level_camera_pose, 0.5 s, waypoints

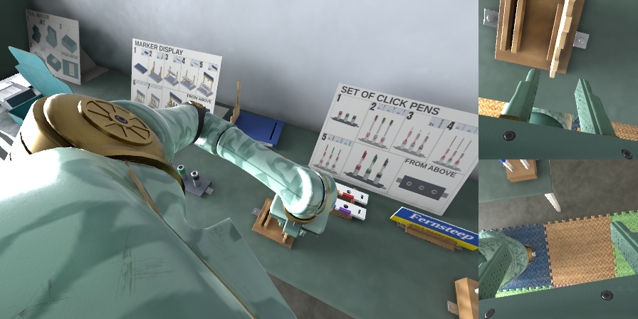R 545 288 -245, 16 91 39, 93 0 -38, 110. L 132 525 238, 7 99 15, 89 0 -45, 40. Base. Head 57 49. Camera 633, 0 75 66, 100 0 0
R636572189516591539593500462110 L533631309507599515589500455040 B500500500 E500500

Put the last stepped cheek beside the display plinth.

L536645319508598516589500454040 E499500
